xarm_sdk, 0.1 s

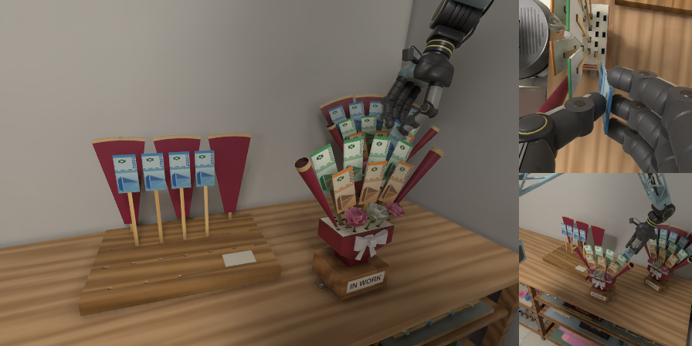R 626 -421 380, 2 41 -91, 99 -11 -3, 0, tips 0 -11 176, 30 10 177, 0 12 178, -30 10 178. Base. Camera 188 232 490, 82 -47 -33, -49 -87 3
arm.set_servo_cartesian([625.9, -421.2, 379.9, -178.2, -24.2, 83.2])
arm.set_gripper_position(0)
arm.move_thumb(0.0, -10.8, 175.5)
arm.move_index(30.3, 10.0, 177.5)
arm.move_middle(0.0, 12.0, 177.9)
arm.move_ring(-30.3, 9.8, 177.6)
base.move(0.0, 0.0, 0.0)

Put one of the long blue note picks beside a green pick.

arm.set_servo_cartesian([625.6, -420.6, 380.5, -178.1, -24.2, 83.2])
arm.set_gripper_position(3)
arm.move_thumb(0.0, -9.9, 175.5)
arm.move_index(30.3, 9.9, 177.1)
arm.move_middle(0.0, 11.1, 177.8)
arm.move_ring(-30.3, 9.8, 177.2)
